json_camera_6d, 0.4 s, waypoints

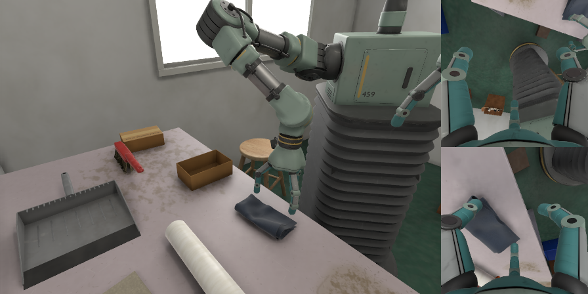R 169 131 701, -4 91 40, 95 16 -28, 109, tips 0 -67 147, 45 26 147, -58 34 147. L 411 -45 453, 3 89 46, -98 -6 17, 142, tips 0 82 147, 71 -41 147, -71 -41 147. Camera 480, -2 -89 -46
{"right": {"position": [0.169, 0.131, 0.701], "rotation": [0.320, -0.370, 0.872, 0.946, 0.165, -0.277], "gripper": 0.109, "thumb": [0.000, -0.067, 0.147], "index": [0.045, 0.026, 0.147], "middle": [-0.058, 0.034, 0.147]}, "left": {"position": [0.411, -0.045, 0.453], "rotation": [-0.177, 0.459, -0.871, -0.984, -0.059, 0.168], "gripper": 0.142, "thumb": [0.000, 0.082, 0.147], "index": [0.071, -0.041, 0.147], "middle": [-0.071, -0.041, 0.147]}}

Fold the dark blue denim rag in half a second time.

{"right": {"position": [0.166, 0.154, 0.715], "rotation": [0.294, -0.363, 0.884, 0.954, 0.160, -0.252], "gripper": 0.108, "thumb": [0.000, -0.067, 0.147], "index": [0.045, 0.026, 0.147], "middle": [-0.058, 0.033, 0.147]}, "left": {"position": [0.411, -0.045, 0.453], "rotation": [-0.176, 0.459, -0.871, -0.984, -0.060, 0.168], "gripper": 0.142, "thumb": [0.000, 0.082, 0.147], "index": [0.071, -0.041, 0.147], "middle": [-0.071, -0.041, 0.147]}}
